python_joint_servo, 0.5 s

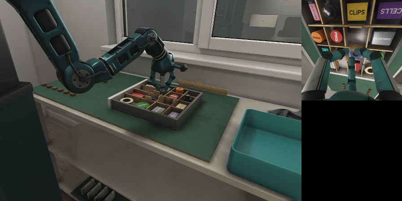R joints 45 12 104 -1 -69 -166, 417 -313 100, 20 -1 -98, -56 82 -12, 17, tips 0 -17 153, 14 8 153, -14 8 152. Torso joints 684. Base. Camera -342 -352 407, 89 10 -43, 12 -99 1
arm.servo_j([0.787, 0.215, 1.818, -0.019, -1.202, -2.904])
arm.gripper.move(0.017)
arm.move_thumb(0.000, -0.017, 0.153)
arm.move_index(0.014, 0.008, 0.153)
arm.move_middle(-0.014, 0.008, 0.152)
torso.move(0.684)
base.move(0.000, 0.000, 0.000)

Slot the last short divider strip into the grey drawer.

arm.servo_j([0.688, 0.540, 1.409, -0.364, -1.195, -2.529])
arm.move_thumb(0.000, -0.018, 0.153)
arm.move_index(0.015, 0.009, 0.152)
arm.move_middle(-0.014, 0.009, 0.153)
